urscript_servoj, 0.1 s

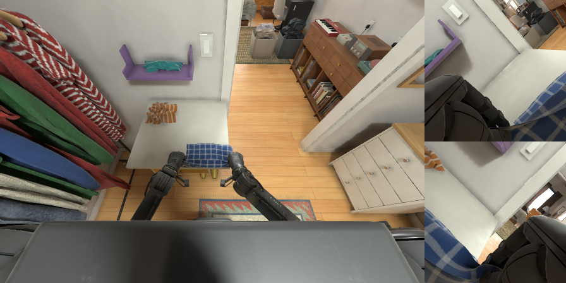R joints -7 24 -40 111 -33 -46 57, 422 -88 933, 37 5 -93, 92 11 38, 0, tips 13 31 105, 19 41 105, 4 39 106, -11 39 102, -23 75 92. L joints -20 16 -18 116 -13 -36 25, 418 142 948, 37 -5 -93, -92 13 -37, 0, tips 13 -31 105, 18 -43 106, 4 -40 106, -10 -38 102, -24 -60 91. Torso joints 917. Base. Head 0 57. Camera 121 1 1579, 54 0 -84, 0 -100 0
servoj([-0.1283, 0.4200, -0.7060, 1.9303, -0.5782, -0.8075, 1.0022]) # right
rq_move(255) # right
set_thumb([0.013, 0.031, 0.105]) # right
set_index([0.019, 0.041, 0.105]) # right
set_middle([0.004, 0.039, 0.106]) # right
set_ring([-0.011, 0.039, 0.102]) # right
set_little([-0.023, 0.075, 0.092]) # right
servoj([-0.3495, 0.2770, -0.3112, 2.0330, -0.2307, -0.6323, 0.4396]) # left
rq_move(255) # left
set_thumb([0.013, -0.031, 0.105]) # left
set_index([0.018, -0.043, 0.106]) # left
set_middle([0.004, -0.040, 0.106]) # left
set_ring([-0.010, -0.038, 0.102]) # left
set_little([-0.024, -0.060, 0.091]) # left
set_torso([0.917])
set_base([0.000, 0.000, 0.0000])
set_head([0.0011, 0.9998])

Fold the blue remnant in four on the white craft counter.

servoj([-0.0780, 0.3952, -0.7066, 1.9158, -0.4828, -0.9060, 0.9503]) # right
set_thumb([0.014, 0.045, 0.099]) # right
set_index([0.017, 0.033, 0.102]) # right
set_middle([0.004, 0.035, 0.103]) # right
set_ring([-0.011, 0.040, 0.102]) # right
servoj([-0.2880, 0.2333, -0.3163, 2.0087, -0.2286, -0.7483, 0.4334]) # left
set_thumb([0.014, -0.047, 0.099]) # left
set_index([0.017, -0.035, 0.102]) # left
set_middle([0.004, -0.034, 0.103]) # left
set_ring([-0.010, -0.039, 0.102]) # left
set_little([-0.023, -0.060, 0.091]) # left
set_base([0.000, 0.000, 0.0001])
